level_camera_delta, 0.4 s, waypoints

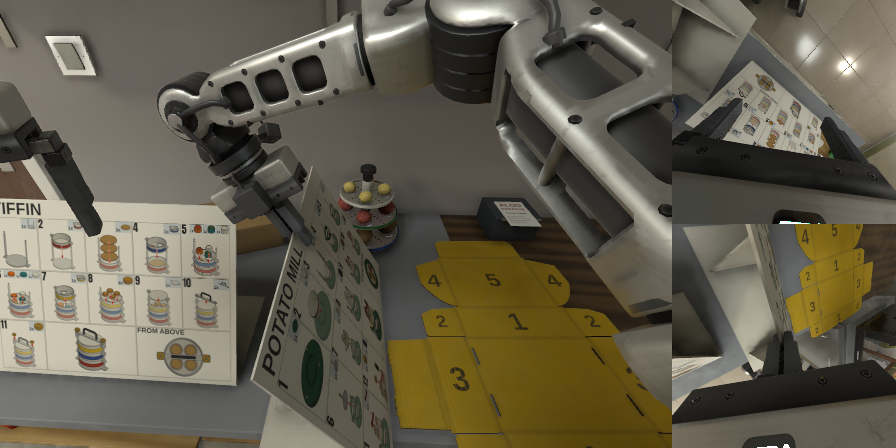R -50 271 340, 50 87 -3, 86 -50 -5, 3. L -291 167 210, 0 100 0, -91 0 -42, 110. Base. Head -25 36. Camera 520, 0 59 81, 100 0 0

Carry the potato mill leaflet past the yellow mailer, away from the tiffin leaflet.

R502479495500500500497 L500500501500500500500 B500500500 E505497
